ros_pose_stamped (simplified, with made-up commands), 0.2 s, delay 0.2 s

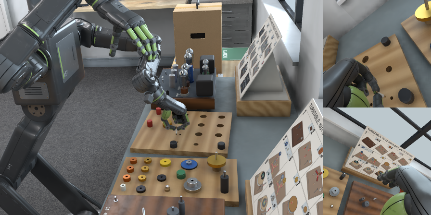R 422 -339 452, 0 0 -100, 97 -26 0, 96, tips 15 -12 123, 21 106 124, 4 106 125, -13 107 122, -28 104 102. L 483 -40 64, 1 -1 -100, -99 -14 0, 0, tips 18 -36 106, 19 -54 107, 7 -44 67, -9 -40 59, -21 -40 53. Base. Camera 650 -1253 735, -16 89 -42, 99 14 -7
right_pose: {position: {x: 0.4219, y: -0.3387, z: 0.4523}, orientation: {x: -0.793, y: -0.609, z: 0.001, w: 0.001}}
right_gripper: {position: 0.0960}
right_thumb: {thumb_x: 0.0150, thumb_y: -0.0120, thumb_z: 0.1231}
right_index: {index_x: 0.0211, index_y: 0.1056, index_z: 0.1242}
right_middle: {middle_x: 0.0040, middle_y: 0.1063, middle_z: 0.1253}
right_ring: {ring_x: -0.0125, ring_y: 0.1067, ring_z: 0.1216}
right_little: {little_x: -0.0281, little_y: 0.1044, little_z: 0.1022}
left_pose: {position: {x: 0.4827, y: -0.0403, z: 0.0642}, orientation: {x: 0.753, y: -0.657, z: 0.006, w: 0.003}}
left_gripper: {position: 0.0000}
left_thumb: {thumb_x: 0.0177, thumb_y: -0.0363, thumb_z: 0.1056}
left_index: {index_x: 0.0194, index_y: -0.0536, index_z: 0.1072}
left_middle: {middle_x: 0.0066, middle_y: -0.0440, middle_z: 0.0668}
left_ring: {ring_x: -0.0094, ring_y: -0.0399, ring_z: 0.0591}
left_little: {little_x: -0.0211, little_y: -0.0401, little_z: 0.0535}
base: {forward: 0.0000, left: 0.0000, turn_left: 0.000}

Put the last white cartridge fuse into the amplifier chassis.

right_pose: {position: {x: 0.4220, y: -0.3383, z: 0.4525}, orientation: {x: -0.793, y: -0.609, z: 0.001, w: 0.001}}
left_pose: {position: {x: 0.4676, y: 0.0233, z: 0.1104}, orientation: {x: 0.813, y: -0.581, z: 0.009, w: 0.043}}
left_thumb: {thumb_x: 0.0183, thumb_y: -0.0387, thumb_z: 0.1042}
left_index: {index_x: 0.0190, index_y: -0.0511, index_z: 0.1057}
left_middle: {middle_x: 0.0066, middle_y: -0.0440, middle_z: 0.0645}
left_ring: {ring_x: -0.0104, ring_y: -0.0408, ring_z: 0.0581}
left_little: {little_x: -0.0212, little_y: -0.0413, little_z: 0.0523}
